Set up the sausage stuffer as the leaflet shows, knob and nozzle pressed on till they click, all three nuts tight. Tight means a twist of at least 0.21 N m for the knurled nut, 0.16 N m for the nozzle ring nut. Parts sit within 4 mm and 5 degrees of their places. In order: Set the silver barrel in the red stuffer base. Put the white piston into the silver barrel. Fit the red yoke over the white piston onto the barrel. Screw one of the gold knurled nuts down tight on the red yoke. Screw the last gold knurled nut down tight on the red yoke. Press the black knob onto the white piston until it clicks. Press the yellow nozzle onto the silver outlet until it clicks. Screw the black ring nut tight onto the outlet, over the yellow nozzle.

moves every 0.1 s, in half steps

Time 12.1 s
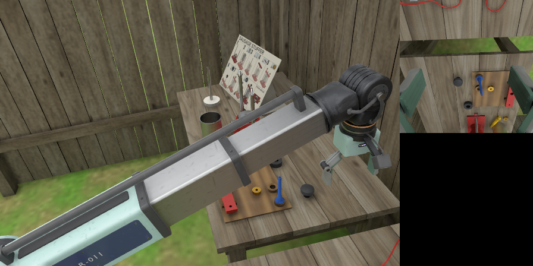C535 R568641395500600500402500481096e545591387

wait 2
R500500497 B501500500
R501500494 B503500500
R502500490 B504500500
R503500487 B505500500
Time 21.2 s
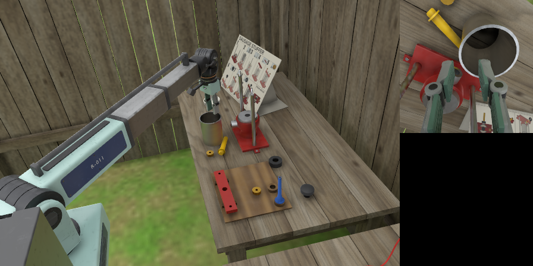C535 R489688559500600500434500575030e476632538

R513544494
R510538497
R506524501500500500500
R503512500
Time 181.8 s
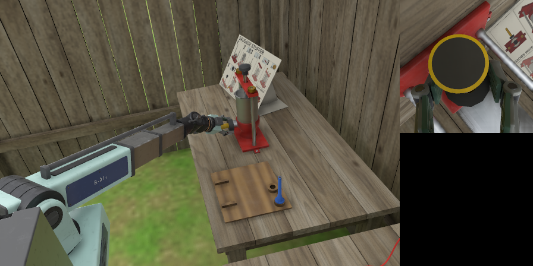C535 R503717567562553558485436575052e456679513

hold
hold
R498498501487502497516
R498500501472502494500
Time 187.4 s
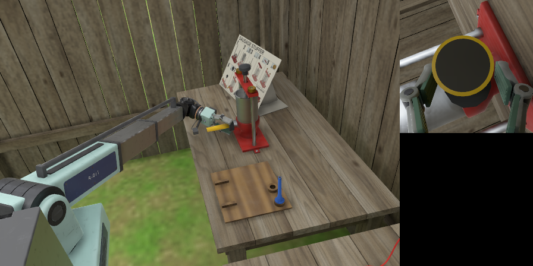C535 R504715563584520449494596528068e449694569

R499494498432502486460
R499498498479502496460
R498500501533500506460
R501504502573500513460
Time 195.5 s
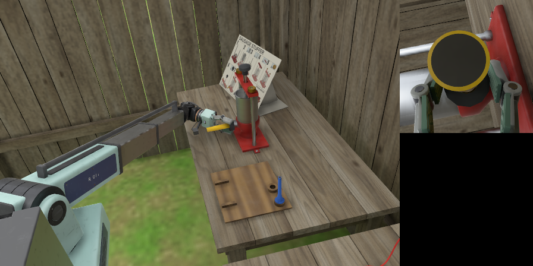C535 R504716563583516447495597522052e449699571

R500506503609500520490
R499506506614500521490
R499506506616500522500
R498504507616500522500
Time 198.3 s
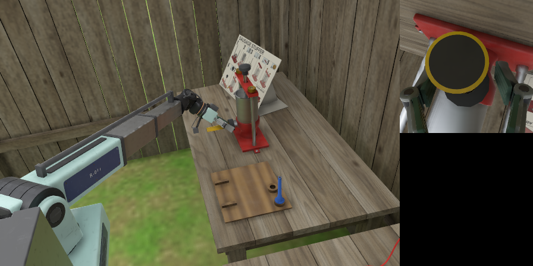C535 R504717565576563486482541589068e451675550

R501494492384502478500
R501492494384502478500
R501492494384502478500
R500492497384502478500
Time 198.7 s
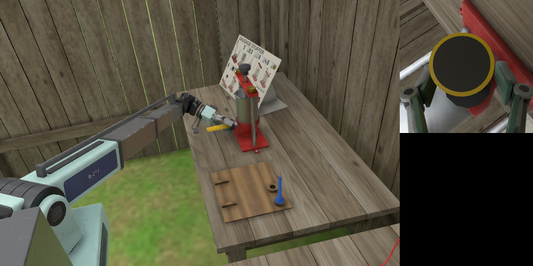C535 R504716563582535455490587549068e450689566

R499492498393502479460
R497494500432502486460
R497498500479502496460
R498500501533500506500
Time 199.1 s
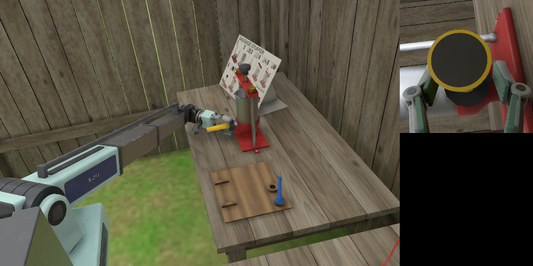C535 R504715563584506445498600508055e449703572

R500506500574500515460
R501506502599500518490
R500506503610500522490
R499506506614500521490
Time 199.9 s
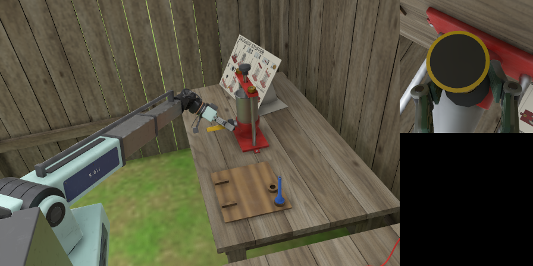C535 R504717564576563485483543589052e451676551

R499500511616500522500
R499500511616500522500
R499498511616500522500
R499496511616500522500
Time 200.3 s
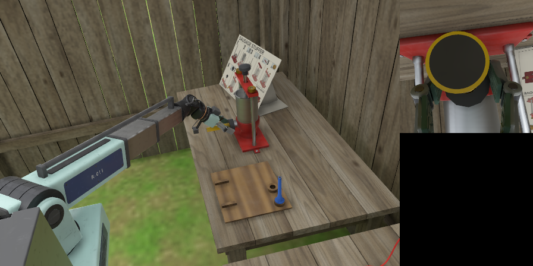C535 R504717566569568526481483597052e454673529

R499494508610500522500
R498494507582500516500
hold
R498496504522500505500
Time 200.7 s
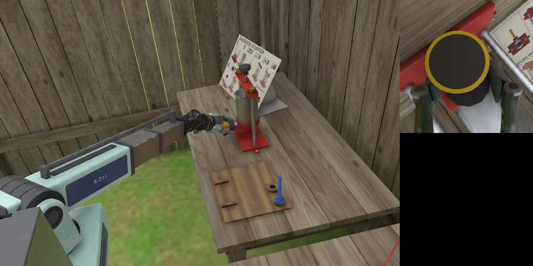C535 R504717567563555555485439578053e456678514

hold
hold
hold
R500498503494500499516
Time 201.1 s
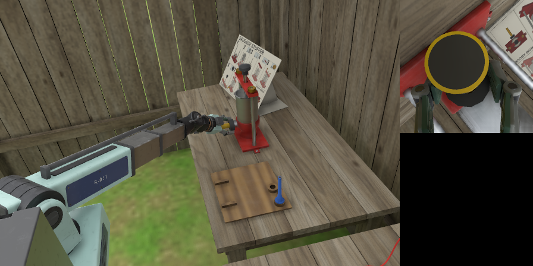C535 R504717567562554557485436576052e456679513

R500498500483500495500
R500500500462500492500
R502504496443502490500
R501504494430502487500
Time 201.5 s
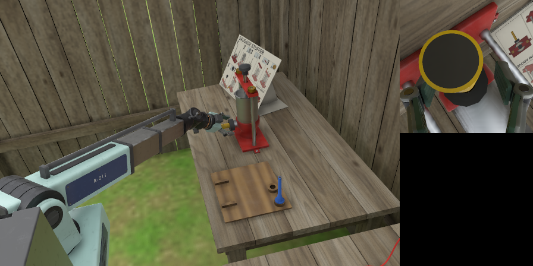C535 R504716567564559549483448584068e456676518

R501504494427500486460
R499500496448500490460
R499500498478500498460
R500500500510500502500
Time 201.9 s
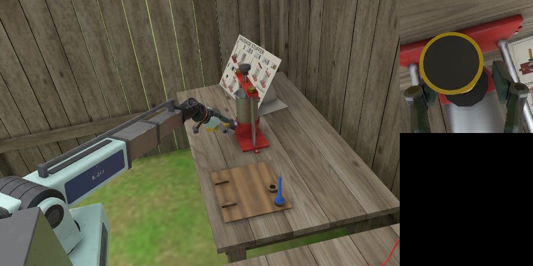C535 R504717566568567529482477596054e454673528

R500498503531500506460
R501498504532500505490
R501496504524500504490
R500494503514500502490
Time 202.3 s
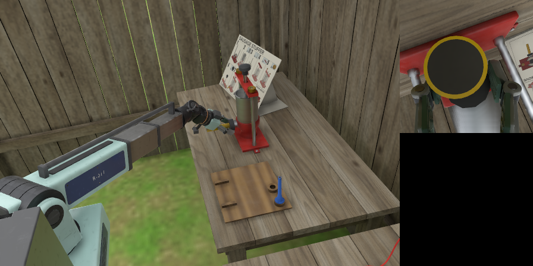C535 R504717566567565536483467593052e455674524

hold
R500496503508498501500
hold
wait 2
R500496503508498501525
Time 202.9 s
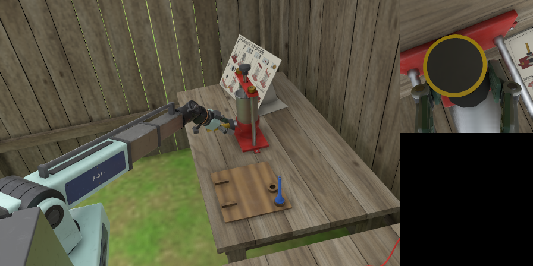C535 R504717566566565537483465592055e455674524

hold
hold
hold
R499498498
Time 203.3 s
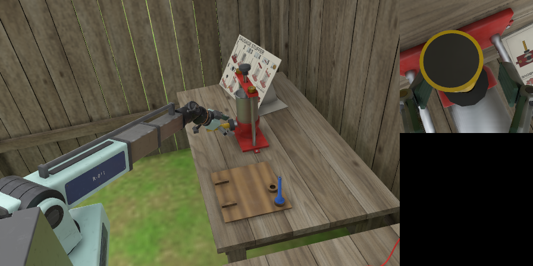C535 R504717566566564539482463591077e455674523

R487488493
R473474486
R453454476
R436438469
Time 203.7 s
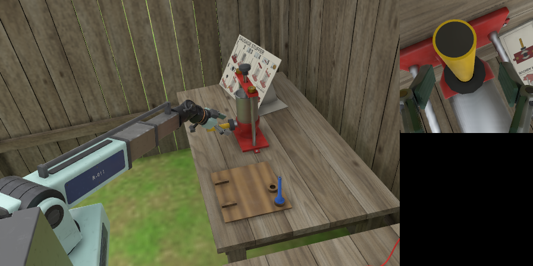C535 R499713564566564539482462591077e452671521

R427426467
R421420466
R419420470
R421422472
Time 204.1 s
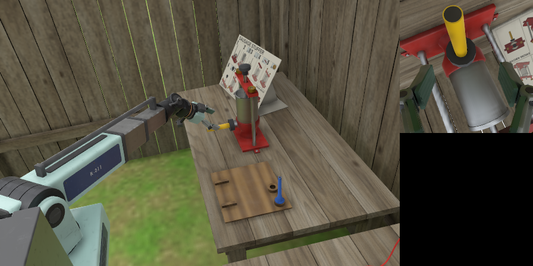C535 R487700559566564539482462591077e442661515

R430430477
R442442482
R463462489
hold
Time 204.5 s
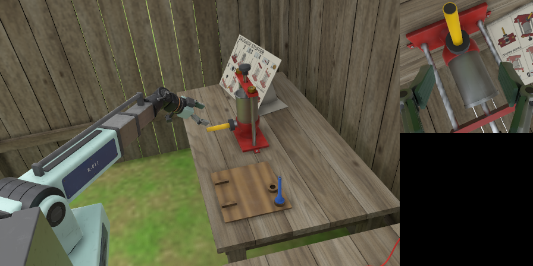C535 R479692556566564539482462591077e433652511

hold
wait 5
R502502499
hold
hold
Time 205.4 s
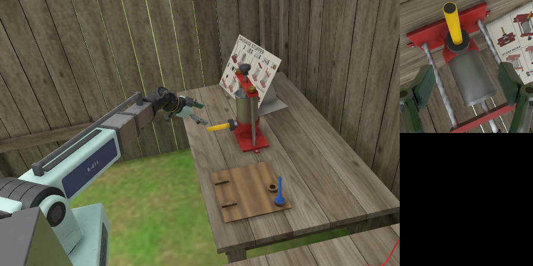C535 R478692556566564539482462591077e432652511

R500500500
hold
hold
hold
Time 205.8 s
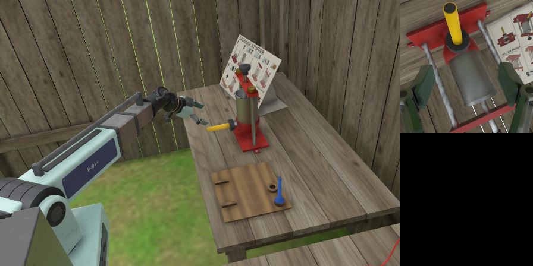C535 R478692556566564539482462591077e432652511

hold
hold
hold
hold
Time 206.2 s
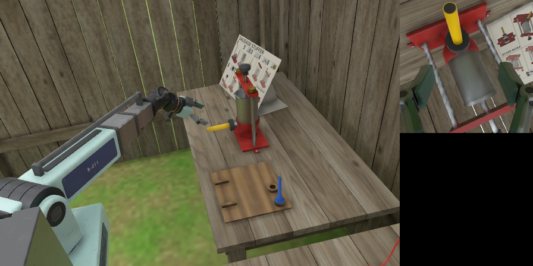C535 R478692556566564539482462591077e432652511

done
